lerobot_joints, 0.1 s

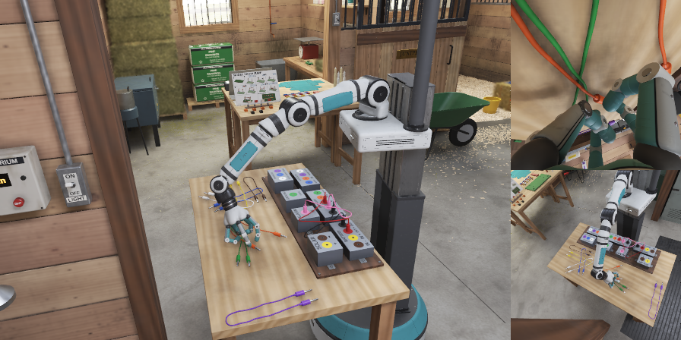R joints -19 89 43 -150 -67 46, 608 316 5, -38 36 -85, -62 59 52, 49, tips 0 28 100, 26 -8 108, 21 28 146, -21 28 147, -26 -8 108. Torso joints 882. Base. Camera 568 1559 891, 0 -91 -42, -100 3 -5
{"j1.pos": -19.3, "j2.pos": 89.0, "j3.pos": 43.1, "j4.pos": -149.7, "j5.pos": -66.9, "j6.pos": 45.8, "grip.pos": 31, "thumb_x.pos": 0.0, "thumb_y.pos": 28.4, "thumb_z.pos": 99.8, "index_x.pos": 25.9, "index_y.pos": -8.2, "index_z.pos": 108.2, "middle_x.pos": 20.6, "middle_y.pos": 28.2, "middle_z.pos": 146.4, "ring_x.pos": -20.5, "ring_y.pos": 27.6, "ring_z.pos": 146.8, "little_x.pos": -25.9, "little_y.pos": -8.3, "little_z.pos": 108.2, "t1.pos": 881.6, "forward.pos": 0.0, "left.pos": 0.0, "turn_left.pos": 0.0}

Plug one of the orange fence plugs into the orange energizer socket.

{"j1.pos": -19.3, "j2.pos": 90.7, "j3.pos": 41.3, "j4.pos": -149.7, "j5.pos": -66.8, "j6.pos": 45.9, "grip.pos": 31, "thumb_x.pos": 0.0, "thumb_y.pos": 28.5, "thumb_z.pos": 100.4, "index_x.pos": 25.7, "index_y.pos": -8.1, "index_z.pos": 108.4, "middle_x.pos": 20.7, "middle_y.pos": 28.2, "middle_z.pos": 146.3, "ring_x.pos": -20.2, "ring_y.pos": 27.7, "ring_z.pos": 146.8, "little_x.pos": -26.0, "little_y.pos": -8.2, "little_z.pos": 108.1, "t1.pos": 881.7, "forward.pos": -0.1, "left.pos": 0.0, "turn_left.pos": 0.0}
